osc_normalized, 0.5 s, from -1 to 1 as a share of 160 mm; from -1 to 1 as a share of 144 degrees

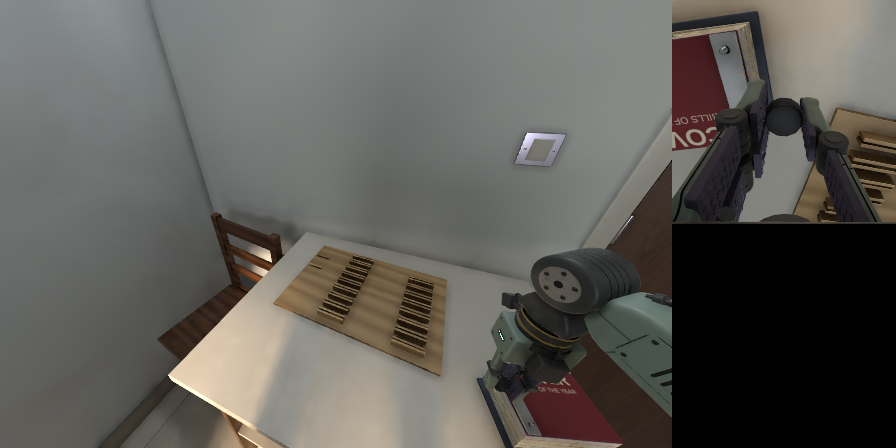R 500 -228 115, 1 1 -100, 1 100 1, 23. Base. Camera 245 18 552, 85 17 -50, 20 -98 0

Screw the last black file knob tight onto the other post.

[-0.203, -0.231, -0.032, 0.000, 0.000, 0.000, 1.00, 0.000, 0.000, 0.000]
